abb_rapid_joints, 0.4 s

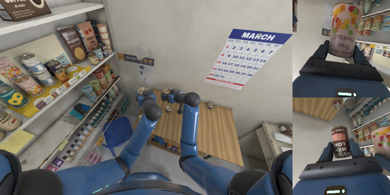R joints 1 13 128 22 -92 -17, 585 -139 385, 70 36 -61, -46 89 0, 52. L joints -42 16 124 -49 -88 31, 554 18 442, 90 21 -39, -23 97 0, 74. Torso joints 800. Base. Head 0 49. Camera 110 0 903, 66 0 -75, 0 -100 0
T_ROB_R: MoveAbsJ [0.6,13.2,127.8,21.8,-92.2,-17.1], vmax, fine, tool0;
T_ROB_R: g_MoveTo 52.0;
T_ROB_L: MoveAbsJ [-41.9,16.3,124.4,-49.3,-88.0,31.2], vmax, fine, tool0;
T_ROB_L: g_MoveTo 74.2;
Set_torso [800.1];
Set_base [0.0,0.0,0.0];
Set_head [0.0,48.8];

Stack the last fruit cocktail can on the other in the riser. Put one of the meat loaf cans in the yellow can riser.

T_ROB_R: MoveAbsJ [-8.4,26.7,126.6,8.6,-101.3,-5.0], vmax, fine, tool0;
T_ROB_R: g_MoveTo 42.2;
T_ROB_L: MoveAbsJ [-39.4,25.6,131.9,-57.5,-100.8,20.5], vmax, fine, tool0;
T_ROB_L: g_MoveTo 64.0;
